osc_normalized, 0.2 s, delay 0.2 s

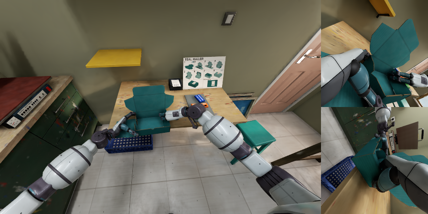R 669 -102 845, 62 13 -77, -10 99 9, 22, tips 23 57 150, 29 102 155, 6 97 154. L 619 122 848, 5 -97 -24, -100 -5 0, 119, tips 21 33 140, 29 -150 139, 6 -149 141. Base. Head -4 47. Camera 169 -6 1489, 68 -5 -73, -7 -100 0

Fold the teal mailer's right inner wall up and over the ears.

[0.000, 0.000, 0.000, 0.000, 0.000, 0.000, 0.91, -0.003, -0.007, 0.000, 0.000, 0.010, 0.000, 0.000, 0.000, 0.000, 0.000, 0.000, 0.000, 0.000, 0.000, 0.000, -1.00, -0.003, -0.007, 0.003, 0.005, 0.007, 0.006, 0.000, 0.006, 0.006, 0.000, 0.000, 0.000, 0.000, 0.000]
